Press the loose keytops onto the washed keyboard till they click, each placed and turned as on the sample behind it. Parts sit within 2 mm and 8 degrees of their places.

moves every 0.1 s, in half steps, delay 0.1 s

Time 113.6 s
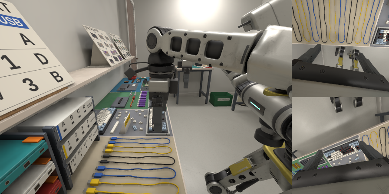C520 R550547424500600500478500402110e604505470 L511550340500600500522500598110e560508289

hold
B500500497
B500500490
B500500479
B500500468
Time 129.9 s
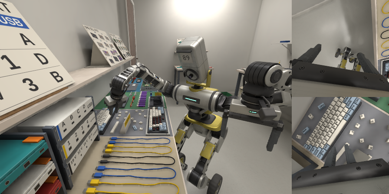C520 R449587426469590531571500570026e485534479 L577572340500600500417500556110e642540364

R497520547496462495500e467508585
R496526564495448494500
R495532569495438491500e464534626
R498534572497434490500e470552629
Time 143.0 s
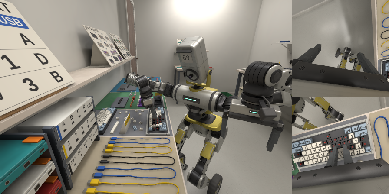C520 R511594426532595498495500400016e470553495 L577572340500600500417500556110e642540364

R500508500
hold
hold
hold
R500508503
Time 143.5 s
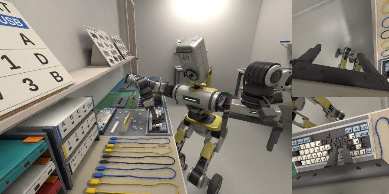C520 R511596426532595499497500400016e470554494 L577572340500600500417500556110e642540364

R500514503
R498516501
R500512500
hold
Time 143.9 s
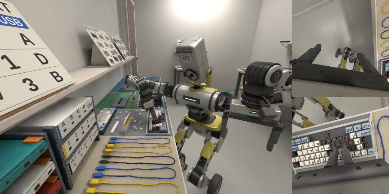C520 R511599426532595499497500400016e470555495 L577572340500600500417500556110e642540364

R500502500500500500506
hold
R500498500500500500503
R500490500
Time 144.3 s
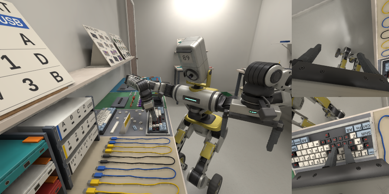C520 R511599426532595499497500400025e470555495 L577572340500600500417500556110e642540364

R500484500
R500488500
hold
hold
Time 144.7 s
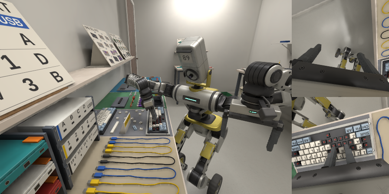C520 R511597426532595499497500400025e470554495 L577572340500600500417500556110e642540364

hold
R500500500500500500475
hold
hold
hold
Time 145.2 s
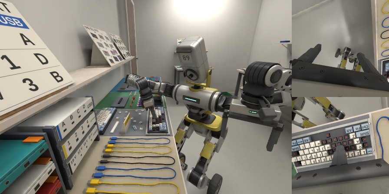C520 R511597426532595499497500400000e470554495 L577572340500600500417500556110e642540364

R500506500
R500516500
R500522500
R500524503
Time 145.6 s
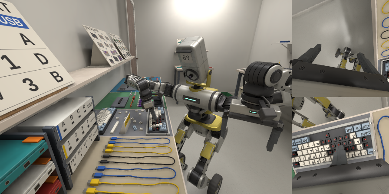C520 R511599426532595499497500400000e470555495 L577572340500600500417500556110e642540364

R500524503
hold
hold
R501502502
R498482501504500499526e504486499
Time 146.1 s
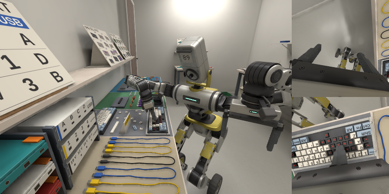C520 R511599426532595498497499400000e469556495 L577572341500600500417500556110e642540364

R492468496502500496500
R481464490499500496500
R462476479499502493500
R446490470499502490500
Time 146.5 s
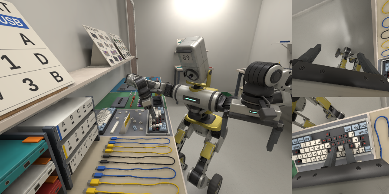C520 R508594425534594499496500400026e470554495 L577572340500600500417500556110e642540364

R440508459499504490500
R444522455499504493500
R457534461499504493500
R470538467501504494500
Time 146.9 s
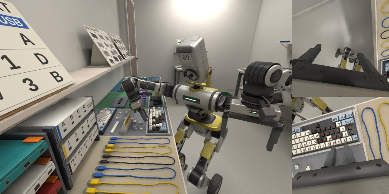C520 R496595417541591498494500400026e470558489 L577572340500600500417500556110e642540364

R483528480500504497500e501508489
R495514494
R500504500498500501500
hold
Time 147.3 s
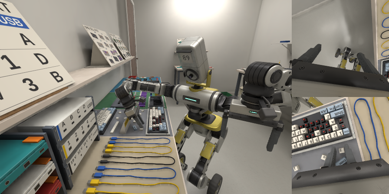C520 R492601413544590497492501400026e470560486 L577572340500600500417500556110e642540364

hold
R500512500500502500500
R500522500
R498520501500502500500
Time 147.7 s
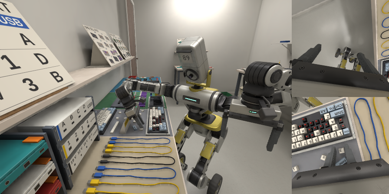C520 R492603412543590496491500400026e469561486 L577572340500600500417500556110e642540364

R500514500
hold
R500502500500500500489
hold
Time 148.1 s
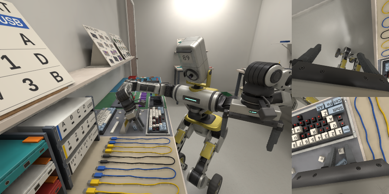C520 R492605413543590496490500400026e469562487 L577572340500600500417500556110e642540364

hold
R501500502500500500497
R501498502
R500488500
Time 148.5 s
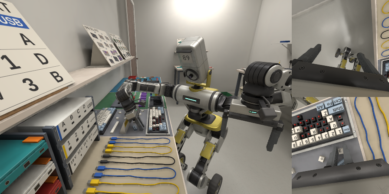C520 R492605413543590496490500400016e469562487 L577572340500600500417500556110e642540364

R500476500500502500500
R499476498500518500500
R499478498500538500500
R499476498500558500500
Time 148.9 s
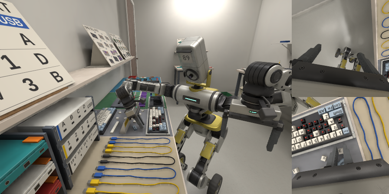C520 R492601413543590493485500401016e469561488 L577572340500600500417500556110e642540364

R499474498500570500500e501474551
R503476500500580500500
R507476502500590500500
R511480504500594500500
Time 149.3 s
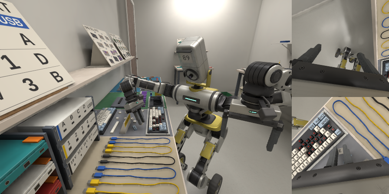C520 R492595412531590470431500427016e470554502 L577572340500600500417500556110e642540364

R515484506502594499500
R518488509500594497500e522450523
R519490510500592500500
R522494513500592500500
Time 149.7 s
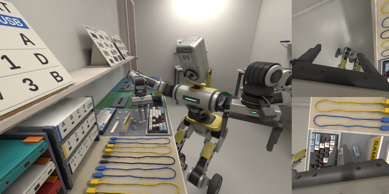C520 R495592414508590458402500481016e473547507 L577572340500600500417500556110e642540364

R522498513500592500500
R522500513500594497500e548432460
R523500515500596497500e557430450
R523502515500596500500e561436442
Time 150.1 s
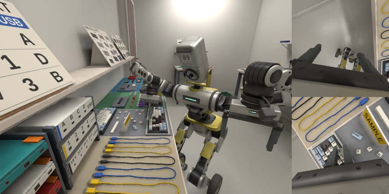C520 R500592417479590462413500549016e481533502 L577572340500600500417500556110e642540364

R520504515500594500500e561446436
R516506513500586500500e557460440
R515506511500578500500
R510508509500566500500
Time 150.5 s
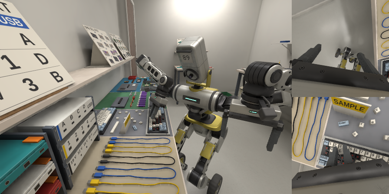C520 R505592420458590488472500596016e497520486 L577572340500600500417500556110e642540364

R506510508499550498500
R504512505499530498500
R501512502
R500508500
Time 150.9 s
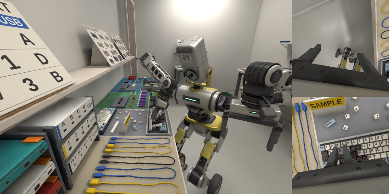C520 R506594421457590501503500600016e500519481 L577572340500600500417500556110e642540364

R500504500
hold
hold
R499508498
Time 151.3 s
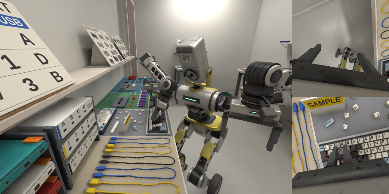C520 R506595421457590501503500600016e500519481 L577572340500600500417500556110e642540364

R497516500
R498516501
R500510500
R500506500
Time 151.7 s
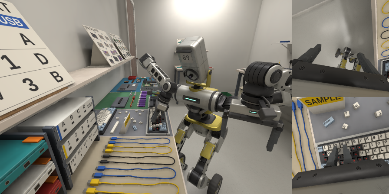C520 R506598421457590501503500600016e499520480 L577572340500600500417500556110e642540364

R500502500500502500506
hold
hold
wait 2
R500492500
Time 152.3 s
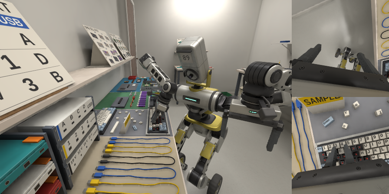C520 R506599421457590502504500600022e499520479 L577572340500600500417500556110e642540364

R500484500500500500503
R500486500
hold
hold
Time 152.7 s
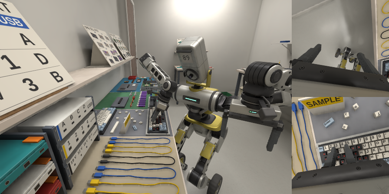C520 R506596421457590502504500600025e500520480 L577572340500600500417500556110e642540364

hold
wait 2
R500500500500498500475
hold
R500500500500500500500
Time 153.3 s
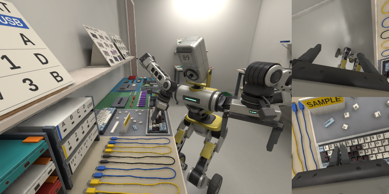C520 R506596421457590501503500600000e499520481 L577572340500600500417500556110e642540364

hold
R500506500
R500516500
R500522500
R498524501
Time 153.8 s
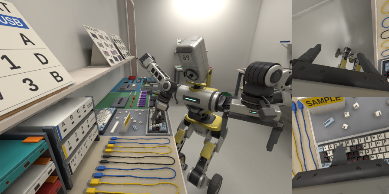C520 R506599421457590501503500600000e499520479 L577572340500600500417500556110e642540364

R500522503
hold
hold
R497500503
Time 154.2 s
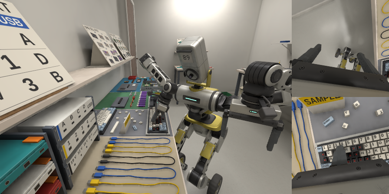C520 R506599421456590501504501600000e499520479 L577572341500600500417500556110e642540364

R497482503503498497526
R493470501500486500500
R488468502500470500500
R474476506500456500500e472504554
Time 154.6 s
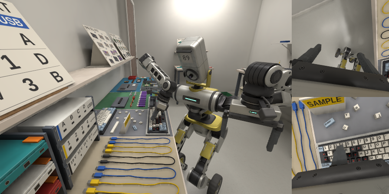C520 R505596422457590500499500600000e498520482 L577572340500600500417500556110e642540364

R461488509500446500500
R453500513500440500500
R452510514500436500500
R455520514500438500500
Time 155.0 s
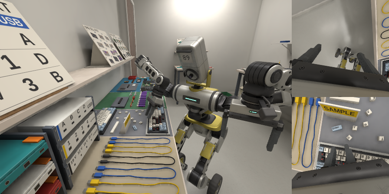C520 R497593424460590483461500592026e489524496 L577572340500600500417500556110e642540364

R460528515500442500500
R469530513500450500500e469550557
R478526511501460502500
R488518505500478503500
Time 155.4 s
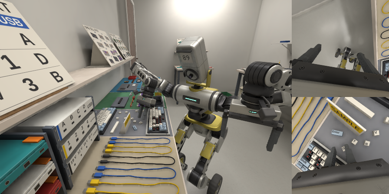C520 R489598427472590468425501567026e479536511 L577572340500600500417500556110e642540364

R496512501500494500500
hold
R500500500500500500500
hold
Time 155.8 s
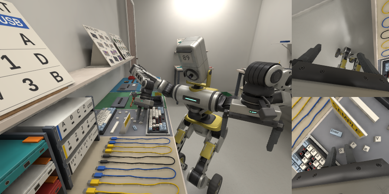C520 R487601427475590465419500559026e478540514 L577572340500600500417500556110e642540364

hold
R500512500500502500500
R501522502500504500500
R500522500
R500514500
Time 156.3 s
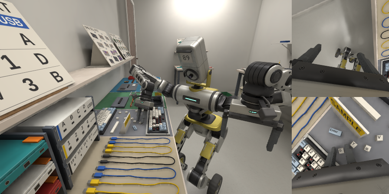C520 R487604427474590465420500560026e477540513 L577572340500600500417500556110e642540364

R500508500
R500502500500500500489
hold
hold
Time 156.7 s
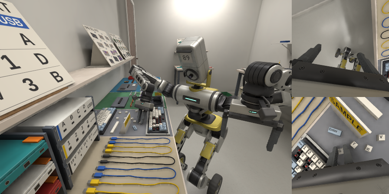C520 R487605427474590465420500560017e477541513 L577572340500600500417500556110e642540364

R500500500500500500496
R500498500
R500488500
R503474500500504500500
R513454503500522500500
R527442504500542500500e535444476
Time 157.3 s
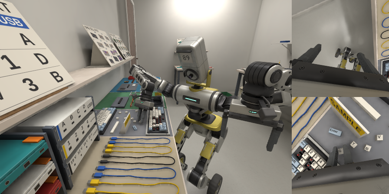C520 R487602427474590466421500561017e477540513 L577572340500600500417500556110e642540364

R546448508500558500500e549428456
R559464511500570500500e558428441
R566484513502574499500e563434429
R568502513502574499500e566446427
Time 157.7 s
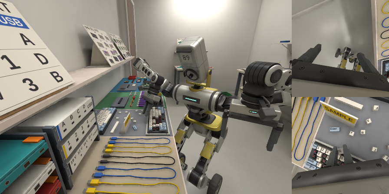C520 R496592429462590479452500588017e487526504 L577572340500600500417500556110e642540364

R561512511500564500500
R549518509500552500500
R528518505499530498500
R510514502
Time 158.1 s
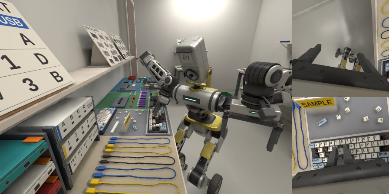C520 R511594432456590501502500600017e501517488 L577572340500600500417500556110e642540364

R501508502
R500502500500500500500
hold
hold
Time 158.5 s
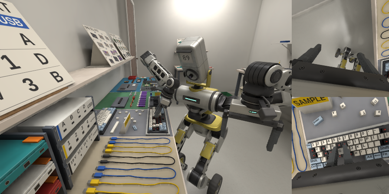C520 R511595432457590502503500600017e501517488 L577572340500600500417500556110e642540364

R499508498
R499516498
R499516498
R500512500
R500508500
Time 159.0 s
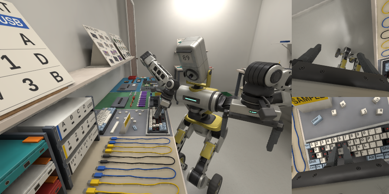C520 R511598432456590501503500600017e501517487 L577572340500600500417500556110e642540364

R500504500500500500510
R500500500500502500505
hold
R500500500500500500500
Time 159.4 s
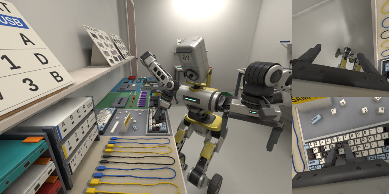C520 R511599432457590502504500600022e501517486 L577572340500600500417500556110e642540364

R500498500500500500503
R500490500
R500484500
R500488500
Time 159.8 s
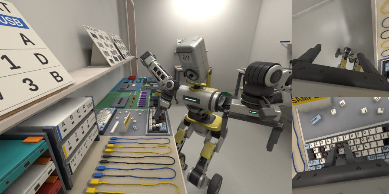C520 R511598432456590502504500600025e501517486 L577572340500600500417500556110e642540364

hold
hold
hold
R498500501500500500475
hold
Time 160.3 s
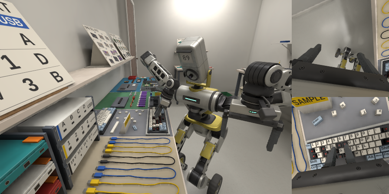C520 R511596432457590502504500600025e501517487 L577572340500600500417500556110e642540364

hold
hold
R500506500
R500516500
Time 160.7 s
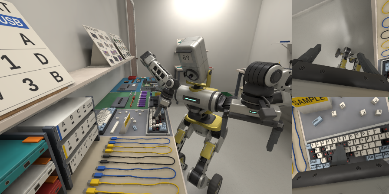C520 R511597432457590502504500600000e501517487 L577572340500600500417500556110e642540364

R500522500
R500522500
R501520502
R501520502
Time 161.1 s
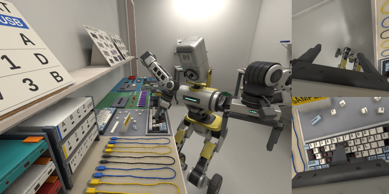C520 R511599432456590501504501600000e501517486 L577572341500600500417500556110e642540364

hold
hold
R501500502
R500482503502500496526
R494468508501502494500
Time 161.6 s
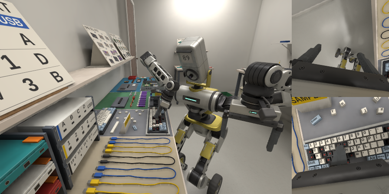C520 R511598432456590502504500600000e501517486 L577573340500600501417500556110e642540364

R487468519499504493500
R468478540499510490500e462516560
R450488562498516488500e443536581
R439500582498518488500e427562600
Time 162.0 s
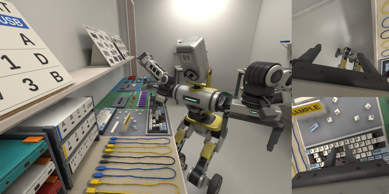C520 R504592441463593504512500599026e492521500 L577572340500600500417500556110e642540364

R436510595500520487500e433576613
R438520598500520487500e450586618
R447528596498520488500e462598610
R461532582498518491500e477592594
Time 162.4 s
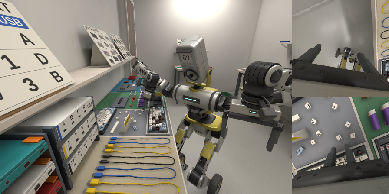C520 R492595459473596507524500597026e482535520 L577572340500600500417500556110e642540364

R473530564499514493500
R487520537
R495512512
hold
